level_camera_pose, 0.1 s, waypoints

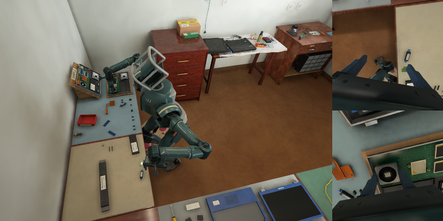R -503 1184 1315, 0 100 0, -22 0 98, 55. L -65 1086 486, 1 100 1, -99 1 11, 110. Base. Camera 1228, 0 75 66, 100 0 0
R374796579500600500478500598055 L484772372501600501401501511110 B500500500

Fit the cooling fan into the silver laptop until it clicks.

R374800579500600500478500598045 L484772372500600500401500511110
